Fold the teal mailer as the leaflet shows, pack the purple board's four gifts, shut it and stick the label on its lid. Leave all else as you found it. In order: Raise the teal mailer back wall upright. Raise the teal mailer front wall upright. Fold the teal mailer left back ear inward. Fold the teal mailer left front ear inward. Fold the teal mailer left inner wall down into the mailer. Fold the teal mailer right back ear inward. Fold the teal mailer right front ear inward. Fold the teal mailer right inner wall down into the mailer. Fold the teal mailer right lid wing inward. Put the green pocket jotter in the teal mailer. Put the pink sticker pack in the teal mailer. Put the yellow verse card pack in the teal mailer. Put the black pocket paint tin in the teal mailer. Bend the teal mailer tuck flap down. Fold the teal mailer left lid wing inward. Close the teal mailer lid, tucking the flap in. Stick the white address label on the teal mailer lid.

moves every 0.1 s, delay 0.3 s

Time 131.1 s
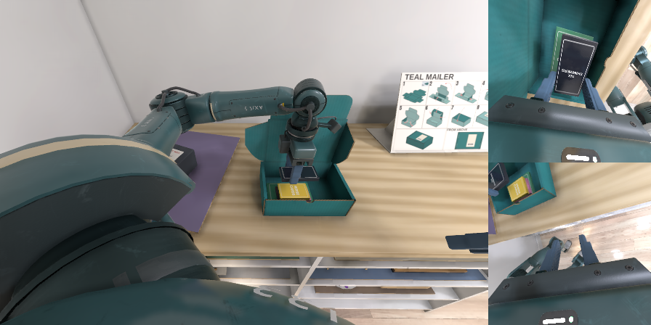C541 R588577285474589537596528498035e617544193 L531592341500600500500500400050e457549351 E547541

L499512500
L499524500
L499529500
L499529500500501500500
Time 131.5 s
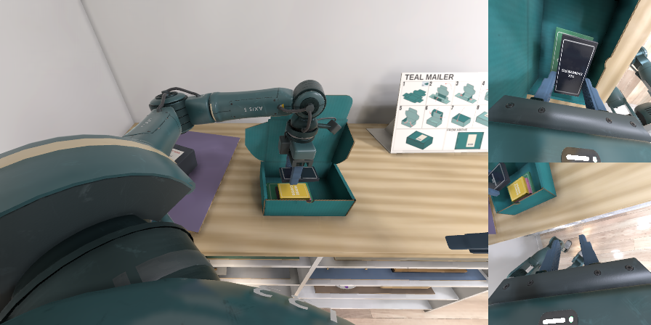C541 R588577285474589537596528498035e617544193 L531594341500600500500500400050e456550350 E547541

L500522500
L500514500500500500509
L500507500
L500502500
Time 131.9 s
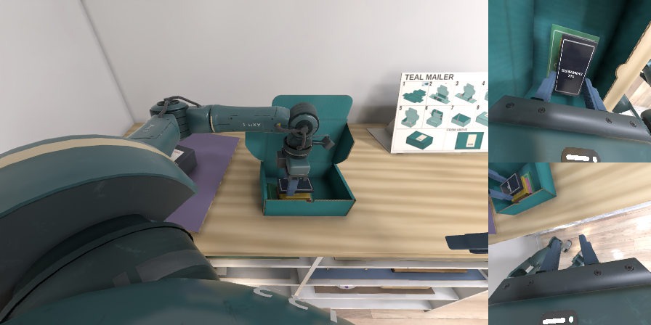C541 R588577285474589537596528498035e617544193 L530606341500600500500500400050e455555350 E547541

hold
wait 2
L500487500
R498501503498503501500 L500473500500500500475
R488503518491517504500 L500468500
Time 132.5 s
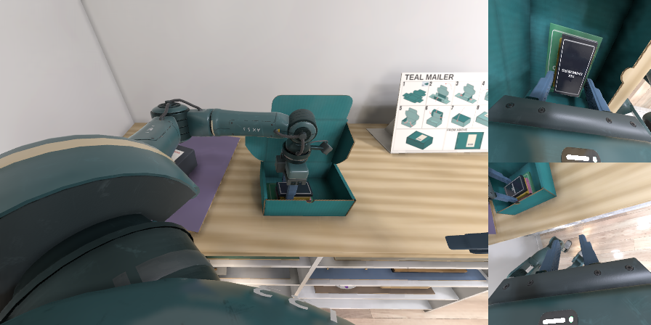C541 R588577285474589537596528498035e617544193 L530608341500600500500500400059e455555349 E547541

R478506534483532508500 L499469500
R472509542478539510500 L496470500499500498500
R472510541478540510500 L493469499500500495500
R471511539478540510500 L489470498500500489500
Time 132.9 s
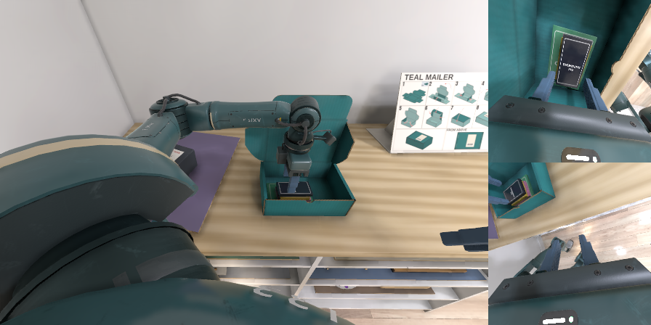C541 R586578288476591535594531486035e617544198 L530598341500600501500501400049e456552350 E547541

R471512538479540510500 L486473498500498482500
R470515538479540510500 L481476498497487479500
R469517535480538509500 L478478497493475479500
R469524528483532507500 L476480496488468478500
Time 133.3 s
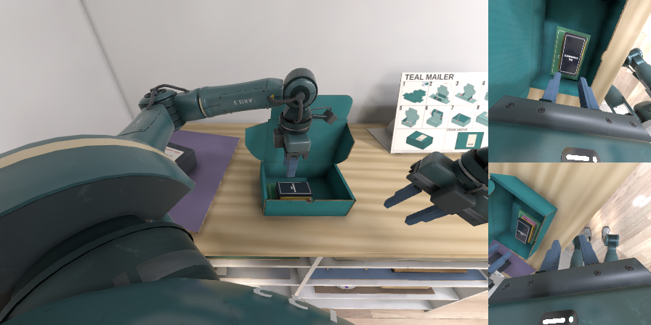C541 R574582306476596517563528427035e608540226 L527585341509600500500500400034e449548350 E547541

R470529522488523505500 L474482496484466478500
R482529512494512503500 L473484496481467479500
R494528504 L473484497478467479500
R501526500 L474483498475469479500
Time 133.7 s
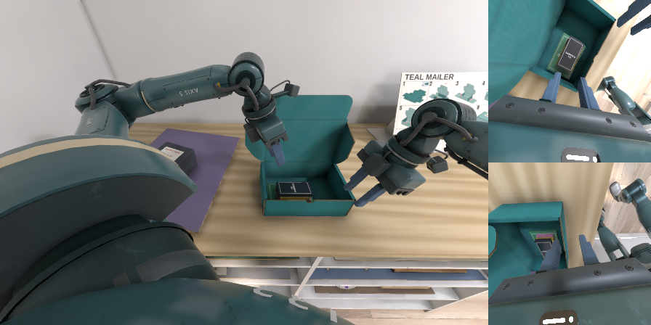C541 R559592322468595501507503400035e589544249 L517574339544590500536482408034e415539335 E547541

R501524499501500500464 L474482501473472478500e463487440
R500515500 L475482506471474478500e473500448
L478482511469476478500e481509459
L483483516467479479500e489514474
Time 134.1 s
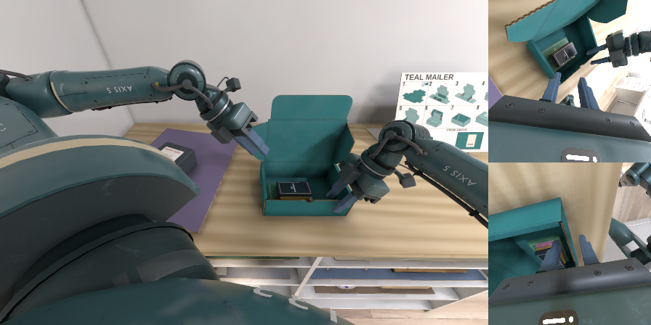C541 R556604324466594500500500400035e587550251 L505567338570571499560440448034e394529310 E547541

L488483521465482479500e495515488
L493485524464485479500e500516501
L497487527463488479500e502518509
L502489527462491479500
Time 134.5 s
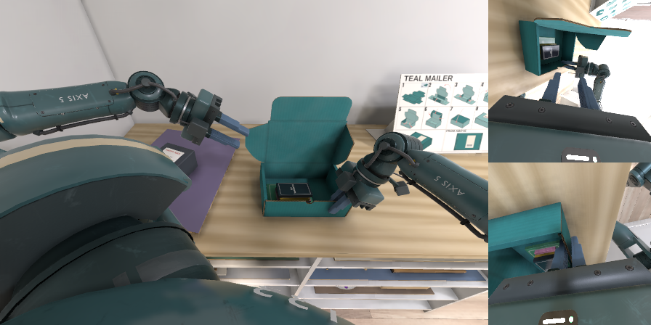C541 R556607324465594500500500400004e587551250 L497561343588547500547412498034e389533298 E547541

R500500499 L506490528461493479500
R500502500 L513491526461495484500
R500504500 L519492521461497490500
R500505500 L526495514460499496500
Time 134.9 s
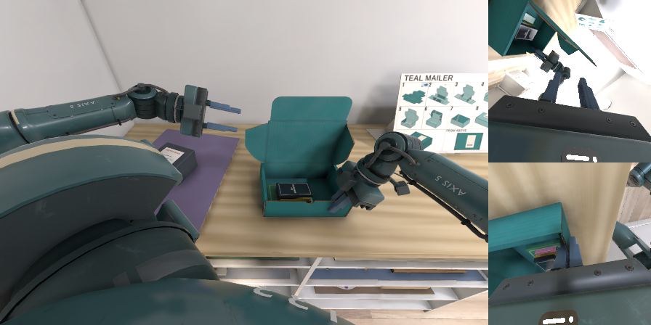C541 R556607324465594500500500400002e587551250 L496555354599517499514418555034e389540300 E547541

L527498508463499499500
L518500503477499500500
hold
L501499500
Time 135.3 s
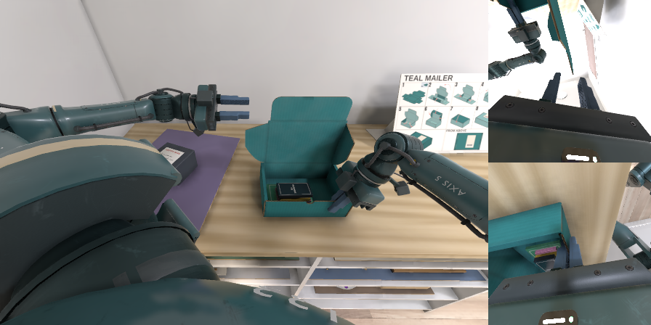C541 R556607324465594500500500400002e587551251 L503551364600500499501463593034e395540312 E547541

hold
L502500500500501500500
L512501501499502500500
L523501502497502500496
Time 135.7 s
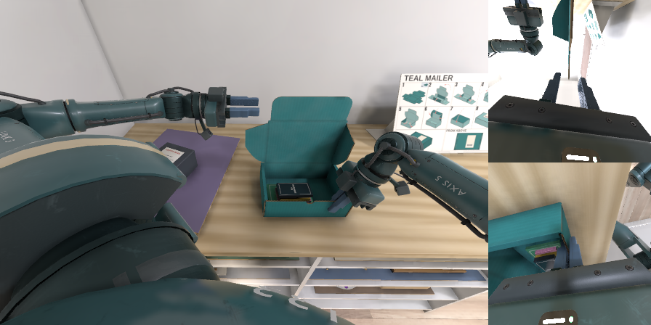C541 R556607324465594500500500400002e587551251 L508551364600500500500483599034e397538316 E547541

L526500502495501500500
L522500501494500500496
L513500500496500500500
L505501499499500500496
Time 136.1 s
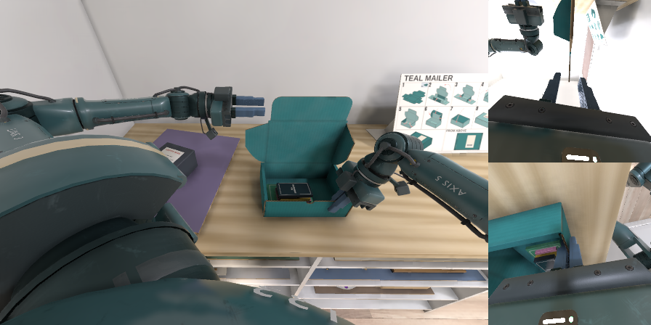C541 R556607324465594500500500400002e587551250 L513551364600500498502485599030e400539320 E547541

L500501497503500500500
L499501495507500500496
L500502492518500500500
Re499502501 L500504489530500499496e496507494
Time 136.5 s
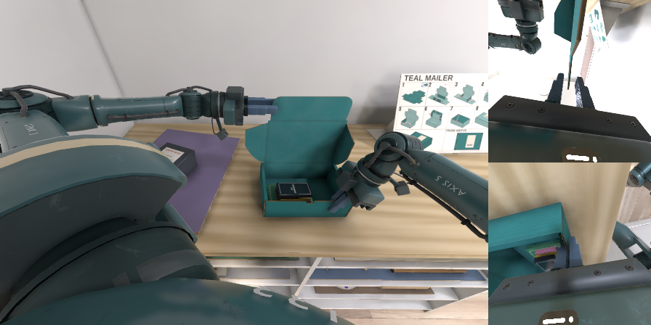C541 R556607324465594500500500400002e587551251 L519551364600500497503490599022e403539324 E547541

L500507487541501499500e496511493
L500510486548501499496e495509493
L500514487551500500500e496510493
L500519490552500500497
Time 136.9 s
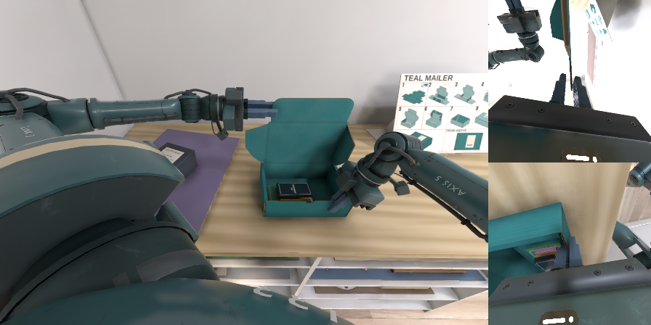C541 R556607324465594500500500400002e587551251 L519552360600500498502464593015e401540322 E547541

L500524495553500500500
L499526499553500500497
L499526502554500501500
L500525506553499501497
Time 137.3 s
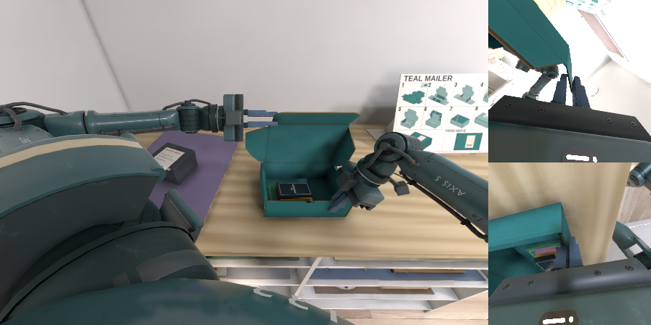C541 R556607325465594501500501400002e587551251 L519557354600499497500406535011e399546319 E547541

L500519508541499501500
R500501501500500500500 L501500501495500500500
hold
L501500500491500501497
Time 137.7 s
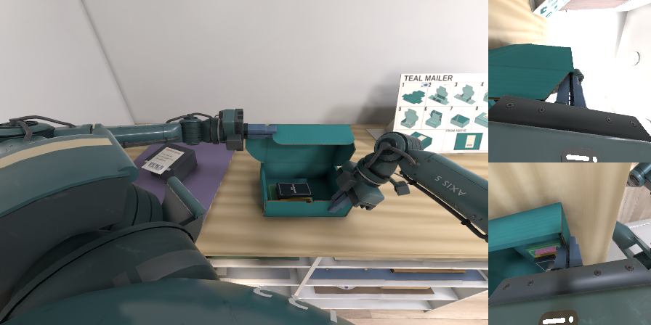C541 R556607325465594501500501400002e587551251 L519564354600498497497410457003e400552319 E547541

L500501501
hold
L500501501499500501505
L500501502487500502500
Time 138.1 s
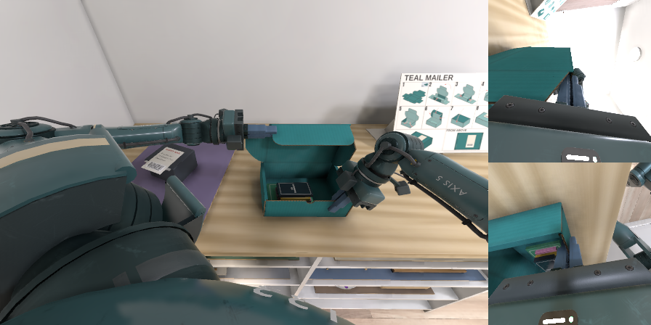C541 R556607324465594501499501400002e587551250 L519563353600498497497405469002e400551319 E547541

L500500503472499503500
L500498505464499503500
L500497509460499502510
L500496511460499502500
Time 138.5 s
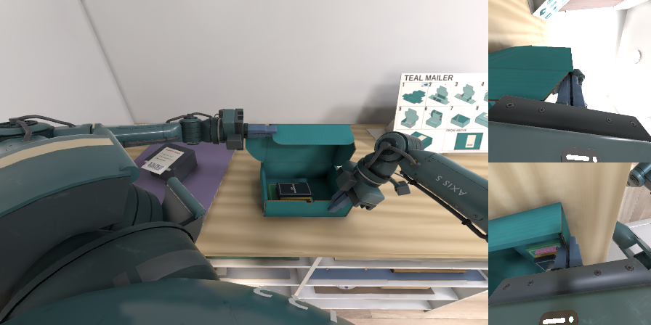C541 R556607324465594501499501400002e587551250 L519563353600499497498403476002e400549319 E547541

L500493510462500501514
L500494508467500501500
L501494506474499501513
L501494502484499500500
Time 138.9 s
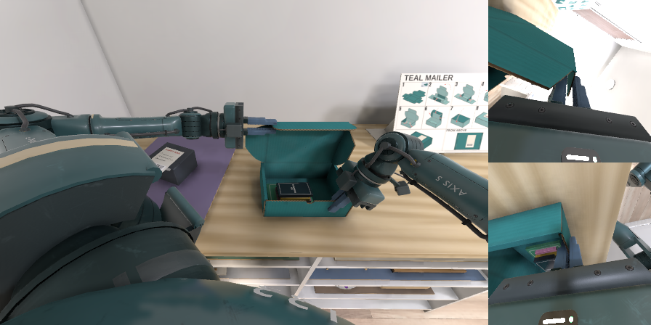C541 R556607324465594501499501400002e587551250 L519560356600500497501405531012e400545320 E547541

L500494497493500500500e498502497
L499493494
L500493493
L500496496
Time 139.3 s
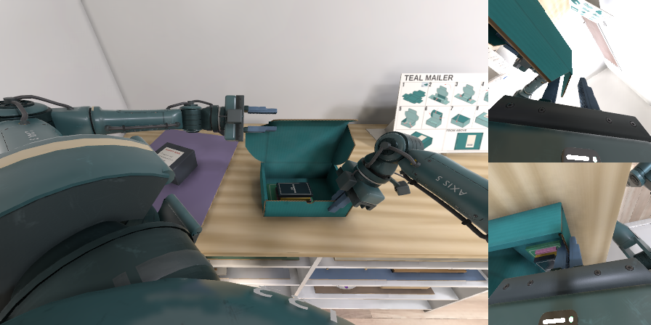C541 R556607324465594501499500400002e587551250 L519557358600501498502425566034e401543321 E547541

L500499498
hold
hold
L500501497504500500496
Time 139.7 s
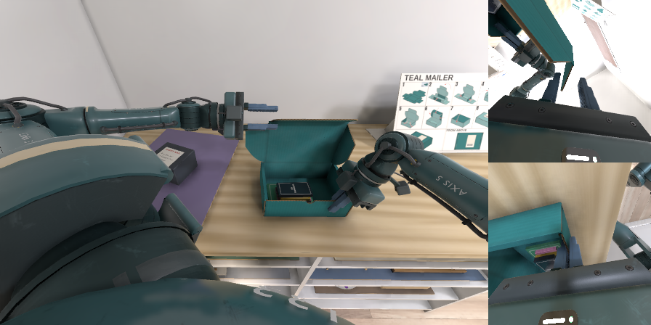C541 R556607324465594501499500400002e587551250 L519555356600501497502425567034e400542320 E547541

L501502494507500500500
L501502496505500500496
hold
L500500500500500500496
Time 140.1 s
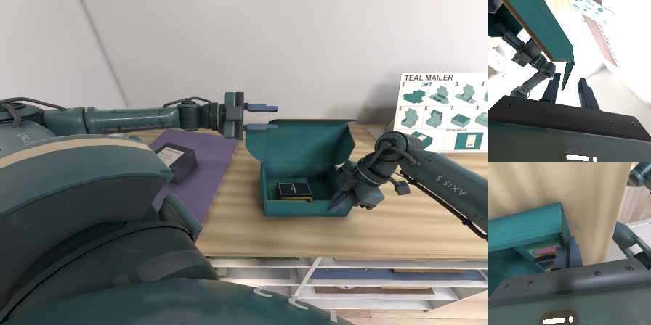C541 R556607324465594501499500400002e587551250 L519555355600501497502423564030e399543319 E547541

hold
L500501500500500500496
hold
L500500501500500500496
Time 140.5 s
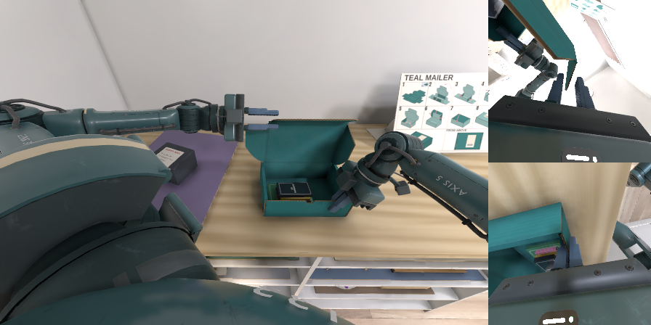C541 R556607324465594501499500400002e587551250 L520555354600501497502421561022e399543319 E547541

hold
L500500500500500500496
hold
L500500500500500500497
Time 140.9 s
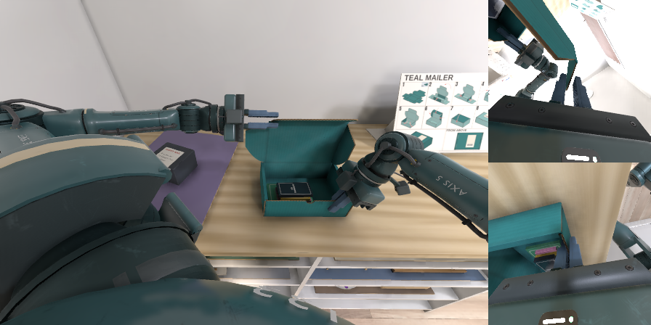C541 R556607324465594501499500400002e587551250 L519556354600501497502421561014e399543319 E547541

hold
L500500500500500500497
hold
hold
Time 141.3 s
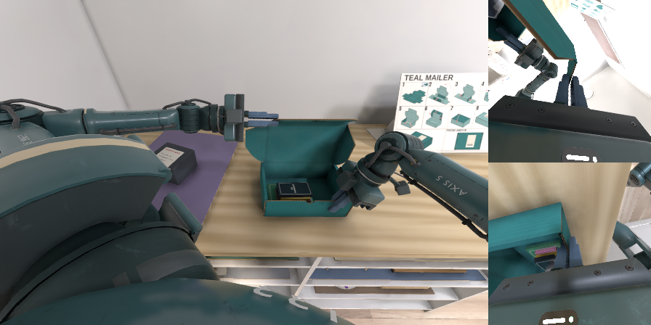C541 R556607324465594501499500400002e587551250 L519555354600501497502421561005e399543319 E547541

L500502500501500500500
L500506498512500500500
L500510496524501500505
L500515496534501500500
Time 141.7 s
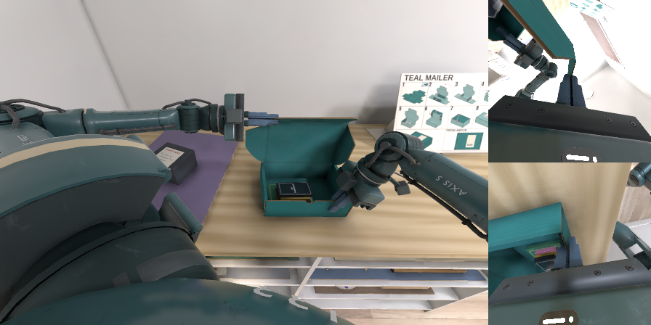C541 R556607324465594501499500400002e587551250 L519555354600501498502421561002e399543319 E547541

L499518497542501500500
L499520500545501501500
L500521503545501501500
L500522506547501501500e504504505
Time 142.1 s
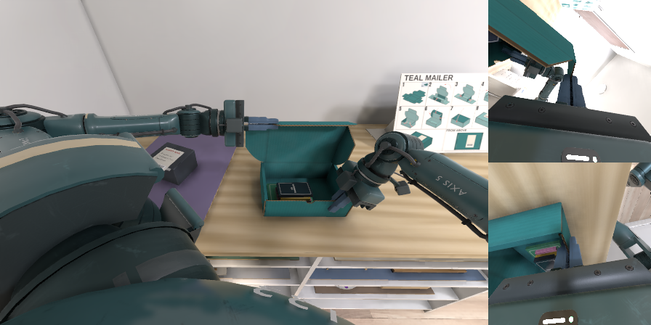C541 R556607324465594501499501400002e587551250 L520558353600500498500405531002e399546319 E547541

L500522509546501501500e506496509
L500520511543501502500e506489511
L500518512538500502500e508486513
L500516511531500502500e507488511
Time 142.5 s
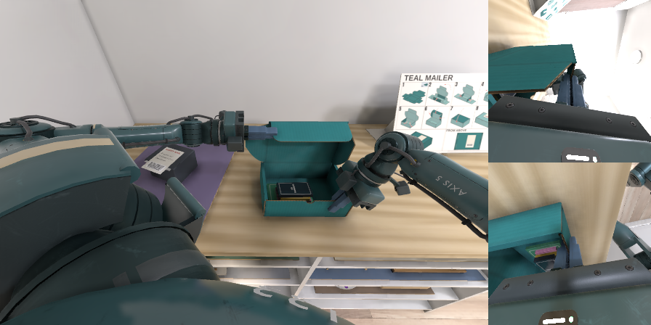C541 R556607325465594501499501400002e587551250 L520565353600499498498407462002e400550319 E547541

L500514509523500502500e506493508
L500512506511500502500e503498504
L500510504503499502500e501498502
hold
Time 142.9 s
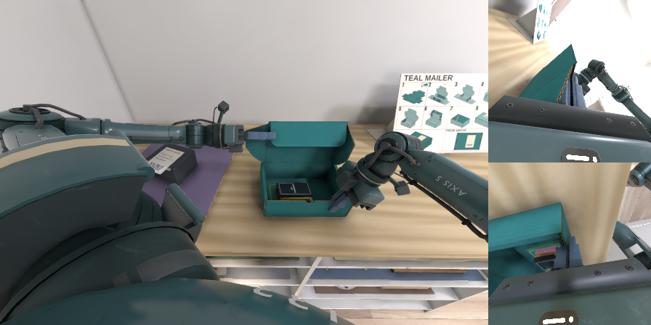C541 R556607325465594501499501400002e587551251 L520569358600499497497447415002e403545324 E547541

hold
L498507498486500503518
L497503494471500503528
L492498492461500503500
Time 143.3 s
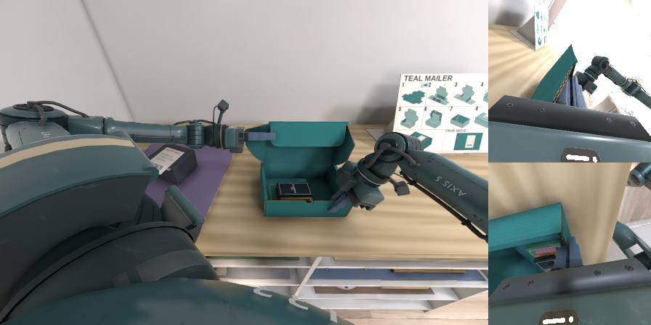C541 R556607325465594501499501400002e587551251 L520570358600498497497453412002e404545325 E547541

L486489491461500502521
L475490493483500501500
L465493497508500500519
L456498499511500500500
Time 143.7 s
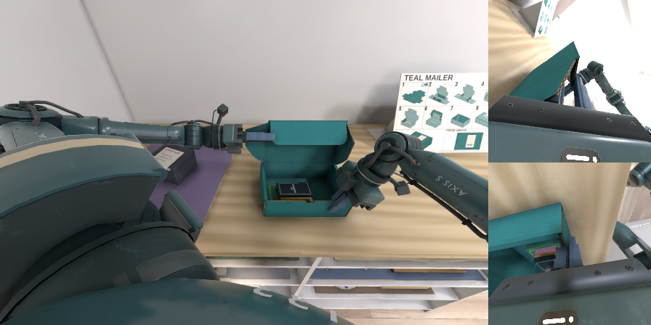C541 R556607324465594501499501400002e587551250 L518569356600500497498425434022e401544322 E547541

L452504501507501501460
L454510506511502503460
L459517512519504506460
L474526522526506509463
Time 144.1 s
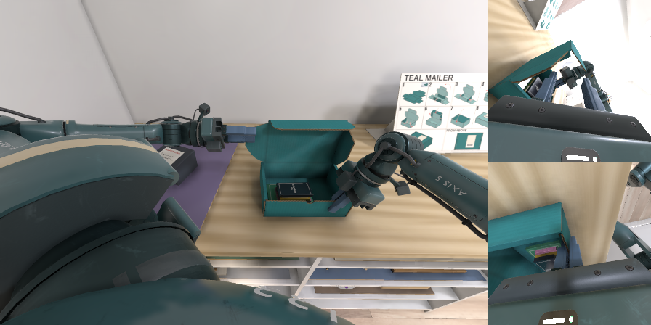C541 R556607324465594501499501400002e587551250 L500567354600501498499421439050e392541306 E547541

L493532531530506511500
L512531533531506511500
L525525530531506511500
L537511519532506511500
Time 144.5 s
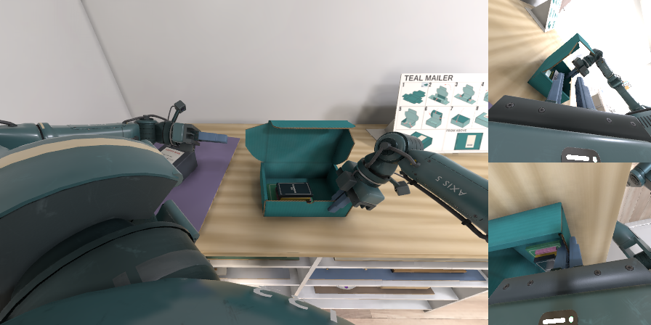C541 R556607324465594501499501400002e587551250 L486576361599513494502444417014e393541309 E547541

L542499507530505510511
L527496491519503506500
L507498480506501502528
L500499481
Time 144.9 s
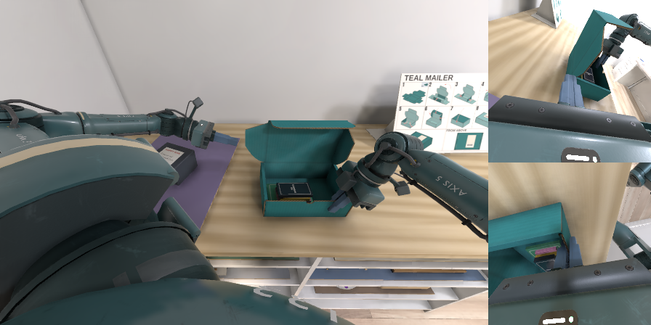C541 R556607324465594501499500400002e587551250 L498584371595531495499489401000e400542321 E547541

L505499487499500500525
L512500489
L517500490500500499513
L522500492
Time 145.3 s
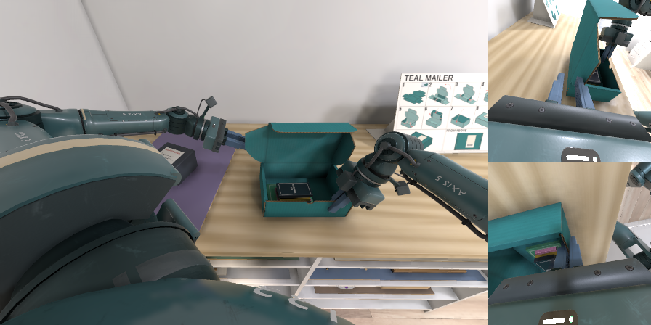C541 R556607324465594501500501400002e587551250 L503583366594535498498500400026e398541318 E547541

L525500495499500500495
R499501500 L524500498499500500500
L522500500500500499483
L520500502
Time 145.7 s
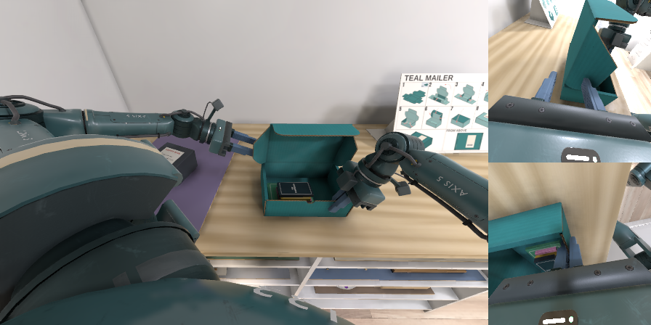C541 R556607324465594501499501400002e587551250 L510583361594535498497500400048e401541322 E547541

L519500504500500500468
L515500505
L511501506500499500462
L508501506
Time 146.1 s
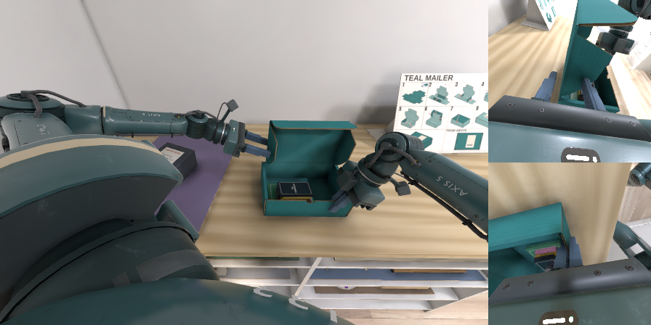C541 R556607325466594501498501400002e587551250 L519583361594534497497500400042e406541328 E547541

L505500506
L503500504
L501500502500499500514
L499500499
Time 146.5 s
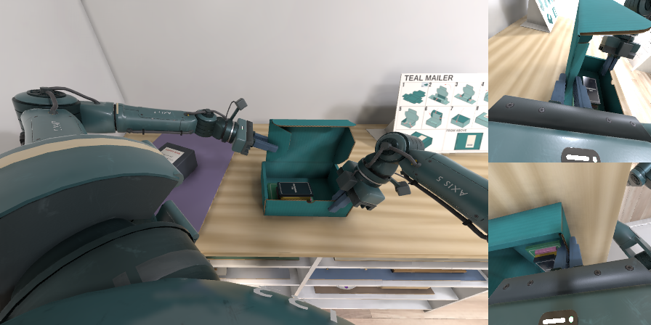C541 R556607325466594501498501400002e587551250 L523583363594535497497500400011e409541330 E547541

L495500496500499500528
L490500493
L485500493500499500517
L473500494
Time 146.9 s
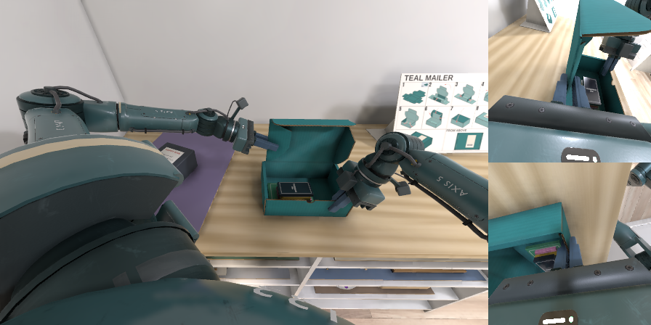C541 R556607325466594501498501400002e587551250 L523583363594535497497499400021e408541330 E547541

L465500496e479502473
L475500498
hold
L500501500
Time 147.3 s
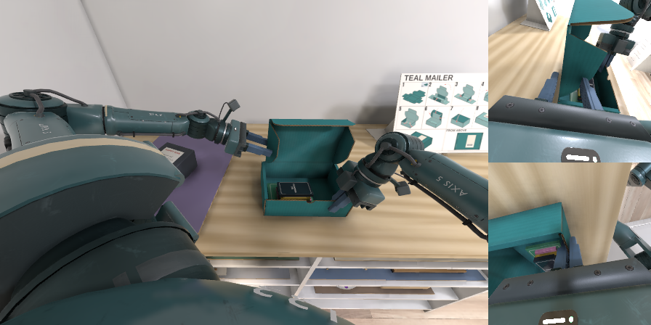C541 R556607324465594501499501400002e587551250 L516583361594535498498499400042e403540324 E547541

hold
hold
hold
L482489501500500501528
